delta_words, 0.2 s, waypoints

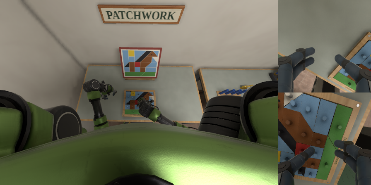R 31 787 170, 5 100 -2, 33 -3 -94, 40, tips 0 -29 145, 12 28 147, -12 28 147. L -246 739 257, -11 99 -5, 90 12 43, 42, tips 0 30 145, 12 -28 147, -12 -29 146. Base. Head -2 69. Camera 1674, 0 93 36, 100 0 0

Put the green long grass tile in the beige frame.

R right 86 up 18 away 27 tipnear 2 cw 22 open 1t500500500i500500500m500501500 L right 0 open 1t500500500i500500499m500500500 B500500500
